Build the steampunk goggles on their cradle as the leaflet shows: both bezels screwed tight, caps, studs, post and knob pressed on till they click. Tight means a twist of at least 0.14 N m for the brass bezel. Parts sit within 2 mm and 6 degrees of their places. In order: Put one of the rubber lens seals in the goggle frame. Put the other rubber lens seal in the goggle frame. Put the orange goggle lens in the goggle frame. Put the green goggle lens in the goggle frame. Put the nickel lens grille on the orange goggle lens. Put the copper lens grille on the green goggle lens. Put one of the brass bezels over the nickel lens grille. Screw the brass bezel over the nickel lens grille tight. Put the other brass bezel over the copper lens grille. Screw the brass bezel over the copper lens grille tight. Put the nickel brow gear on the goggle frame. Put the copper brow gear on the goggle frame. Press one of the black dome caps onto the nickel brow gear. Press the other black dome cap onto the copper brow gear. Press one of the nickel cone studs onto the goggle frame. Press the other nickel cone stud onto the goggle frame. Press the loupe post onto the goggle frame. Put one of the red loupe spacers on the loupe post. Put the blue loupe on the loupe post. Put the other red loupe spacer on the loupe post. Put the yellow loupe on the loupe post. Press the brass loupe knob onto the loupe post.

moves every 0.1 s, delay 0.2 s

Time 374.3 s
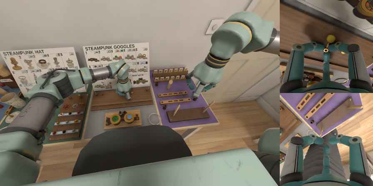C552 R560589320500600500552500414017t500483632i514508633m486509633e626538297 L475645355500600500552500585011t500512633i512493633m488493633e421572312 E492552

Lt500495495i492504493m508504493
Lt500492494i489506491m510506491
Li490506493m509505493
Lt500494496
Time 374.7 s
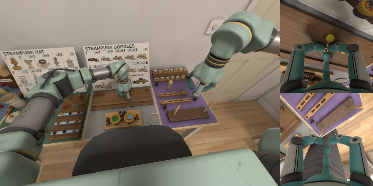C552 R560589320500600500552500414017t500483632i514508633m486509633e626538297 L475645356500600500552500585008t500511632i511494632m490494632e421572312 E492552

L499495498
L499488498
L499476499500498500500
L499463499500495500500
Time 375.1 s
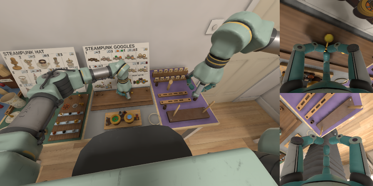C552 R560589320500600500552500414017t500483632i514508633m486509633e626538297 L475645355500600500552500585007t500511631i511494632m490495632e421572312 E492552

L500450497500489500500
L502440493500480500500
L507443481499474500500
L515457464499469500500e494488499
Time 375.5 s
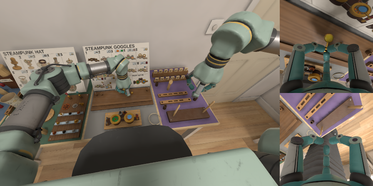C552 R560589320500600500552500414017t500483632i514508633m486509633e626538296 L475636355500600500548500588007t500511631i511494632m490495632e419566312 E492552

L522474449499468500500
L526488439500468500500
L528495436500468500500
L529498434500468500500
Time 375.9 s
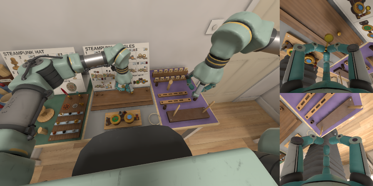C552 R560589320500600500552500414017t500483632i514508633m486509633e626538297 L479621346500600500518500598007t500511631i511494632m490495632e417560312 E492552

L528499436500468500500
L526500440500470500500
L521503449499476499500
L515508463499484499500t500494497m510504493
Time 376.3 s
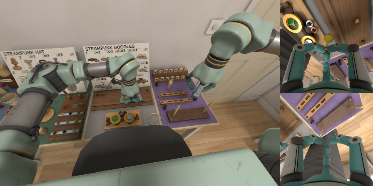C552 R560589320500600500552500414017t500483632i514508633m486509633e626538297 L489620326500600501482499598007t500511631i511494632m490495632e420565313 E492552

L509509477499491500500
L504506488
hold
hold
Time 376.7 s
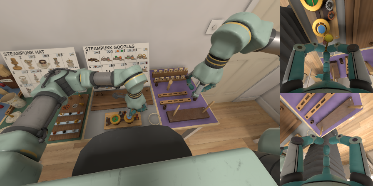C552 R560589320500600500552500414017t500483632i514508633m486509633e626538297 L495622313500600500461500592007t500511632i511494632m490495632e425572313 E492552

hold
L499499499
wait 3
L499500499
hold
